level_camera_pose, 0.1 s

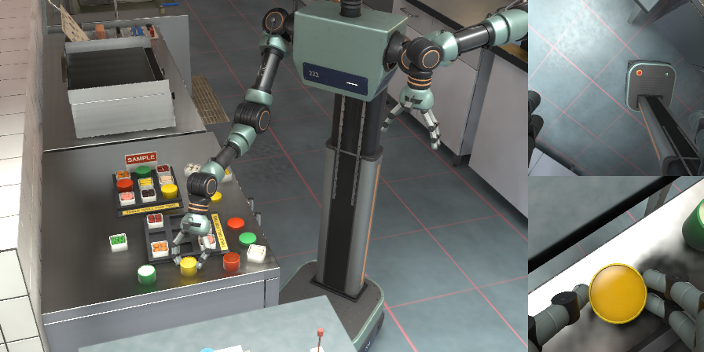R -204 1190 1349, -15 84 -53, -96 0 27, 44, tips 0 -30 145, 12 31 146, -12 31 146. L 413 784 1419, 0 100 0, -84 0 53, 126, tips 0 75 145, 12 -74 147, -12 -74 147. Base. Camera 1226, 1 55 84, 100 -2 0
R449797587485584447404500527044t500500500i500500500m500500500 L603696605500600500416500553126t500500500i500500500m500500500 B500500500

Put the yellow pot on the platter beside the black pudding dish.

R449794588485584448404500528029t500505499i500496499m500497500
